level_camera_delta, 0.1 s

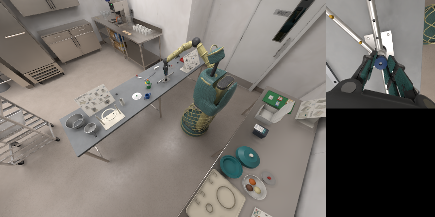R 21 1184 1554, -1 100 0, 30 0 -96, 29. Base. Camera 2145, -2 82 57, 100 2 0

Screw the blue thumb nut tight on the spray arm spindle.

R500501500500494500515 B500500500
